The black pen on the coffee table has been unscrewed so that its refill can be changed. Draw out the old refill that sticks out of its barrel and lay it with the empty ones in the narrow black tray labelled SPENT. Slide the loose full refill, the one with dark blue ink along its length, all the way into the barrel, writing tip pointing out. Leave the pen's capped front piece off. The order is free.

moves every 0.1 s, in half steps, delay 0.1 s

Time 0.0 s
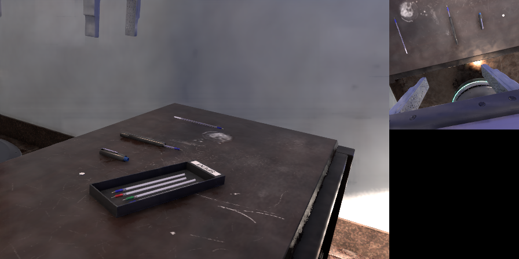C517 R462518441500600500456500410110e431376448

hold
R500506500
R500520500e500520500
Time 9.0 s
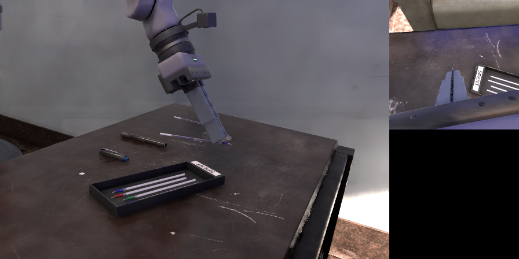C517 R516552404555578472469488406002e435433438

R486496487494484497500
R483496483494482497500
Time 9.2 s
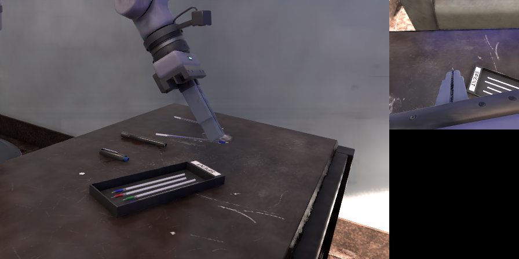C517 R514551402558577474475486404002e434432436

R483496479492476497500
R482496476490472498500
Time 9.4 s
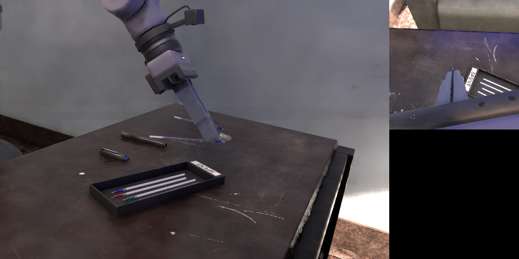C517 R513551401560576476480485403002e434431434

R478496476490468498500
R476496473491466496500
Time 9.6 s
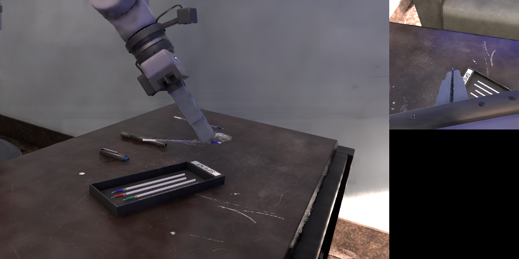C517 R511550398563575479491481402002e432431430

R478498474491466496500
R478500474491466496500
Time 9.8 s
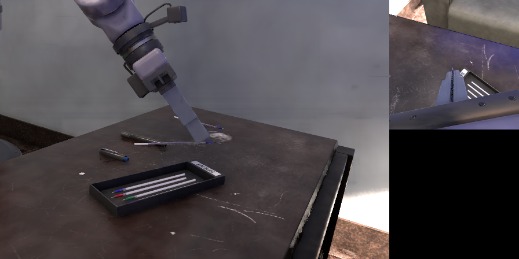C517 R508550394567573486506476403002e428431423

R478498474490464498500
R478498474490464498500
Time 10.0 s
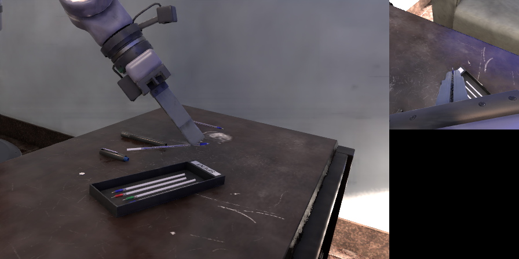C517 R505550391569572492519472406002e425432419

R478498474490466498500
R480498474491466496500
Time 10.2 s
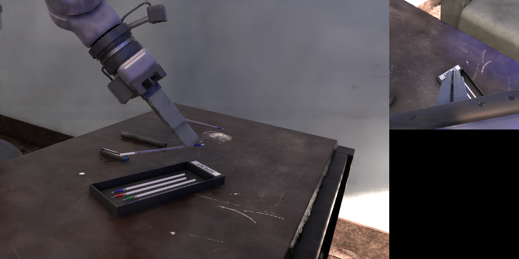C517 R503550388570572498530468410002e422433415

R478498474491464496500
R478498474490464498500
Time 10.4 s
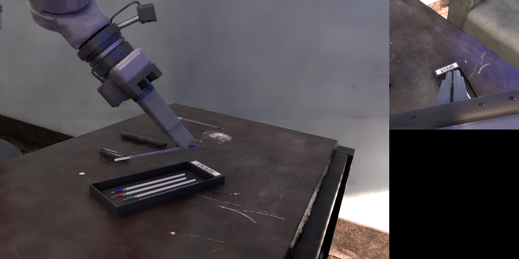C517 R501550386570571503539466415002e421434413

R478498476490468498500
R480500478490472498500
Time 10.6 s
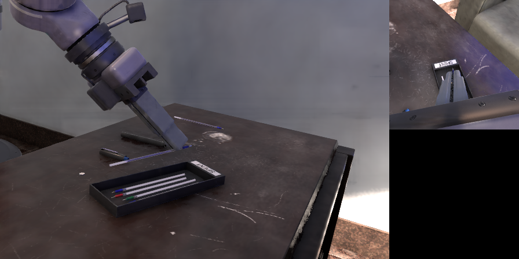C517 R498549383570571511552461424002e416437408

R485500483492478497500
R492502490496486499500
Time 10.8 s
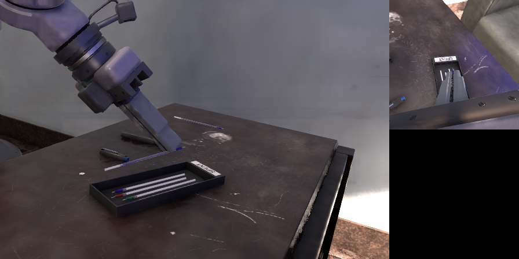C517 R497549381569571514557459429002e414439407

R497500493498494500500
hold
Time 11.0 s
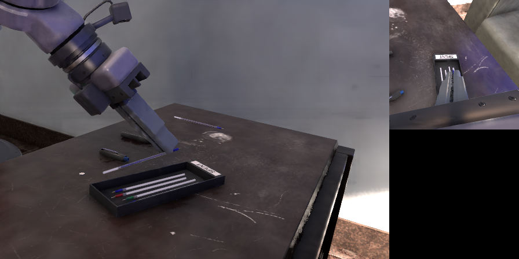C517 R496549380569571517560458432002e413441406

hold
R500500502
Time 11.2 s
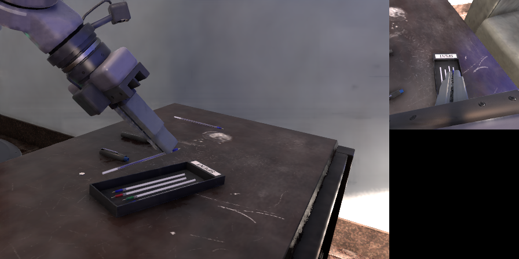C517 R496549380569571517560458432002e413441406

hold
hold
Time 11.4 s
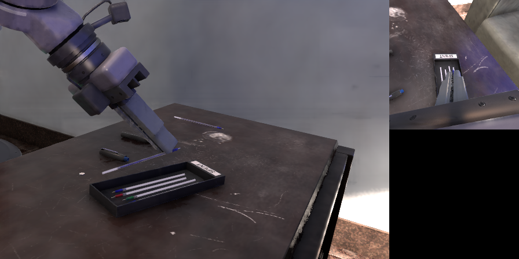C517 R496549380569571516560458432002e413441406

R509510506
R518522511
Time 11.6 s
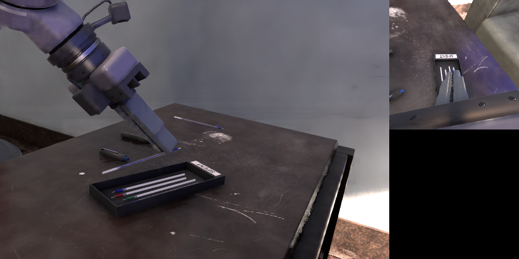C517 R497550381569571517560458432002e413442407

R524534516
R522540514
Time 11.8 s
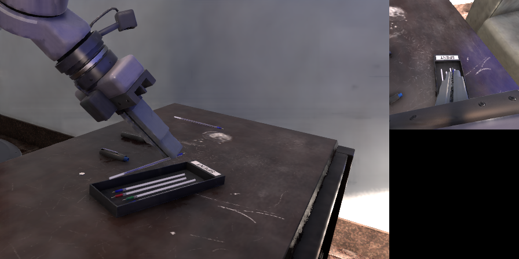C517 R498553382569571517560458432002e413444408

R515536509500500498500
R506526503500500498510
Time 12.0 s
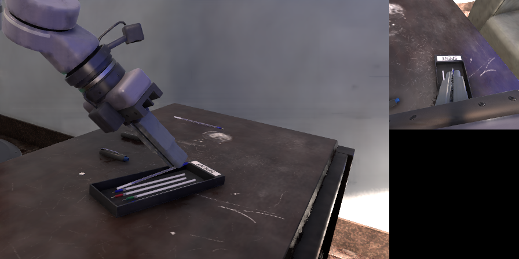C517 R501558384569571518560458432002e412455412

R500516500
R500506498
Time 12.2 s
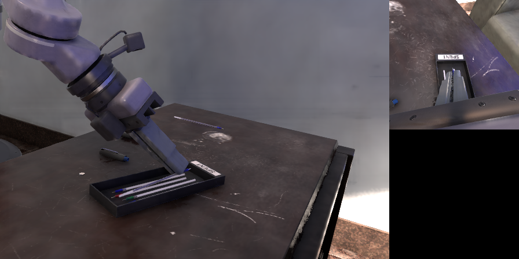C517 R501559384569571518560458432002e411458413

hold
hold
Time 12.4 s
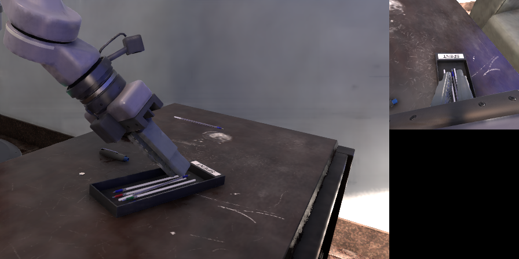C517 R501560384569570517560458432012e410459413

hold
hold
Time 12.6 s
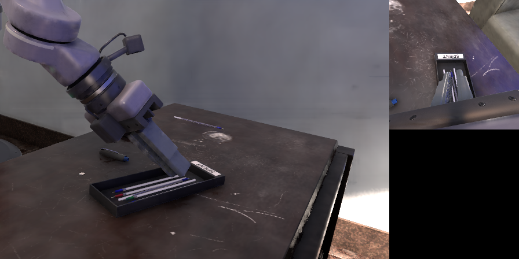C517 R501560384569570517560458432012e410459413

hold
hold
R500488500
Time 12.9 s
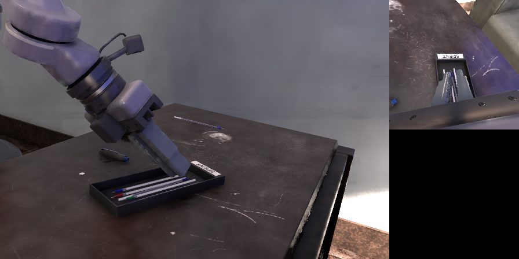C517 R501560384569570517560458432012e410459413

R502472502500500500538
R502452513502504502500
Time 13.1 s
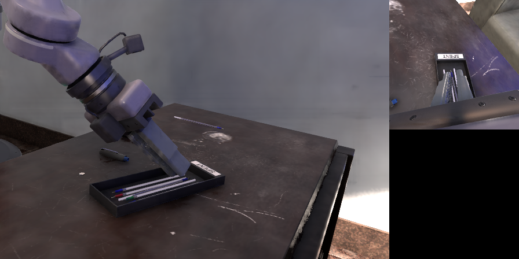C517 R501559384569570517560458432012e411457413

R503442527504510503500
R505460550507518505500
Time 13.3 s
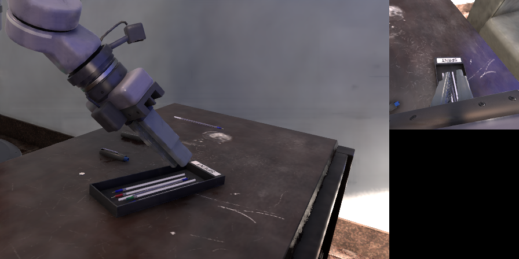C517 R501554385569570516559458431012e414448411

R508486568511524508500
R509500577511526508500
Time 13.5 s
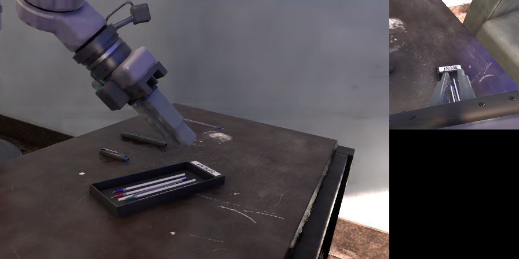C517 R502549391569571512553462424039e421433413

R506502578511528508500
R506502580513528508500
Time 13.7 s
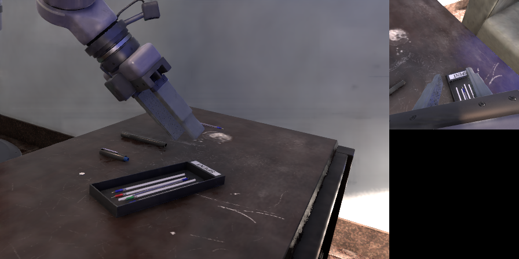C517 R503549400568573508545466418050e426429418

R506504580513528508500
R508506581513530508500
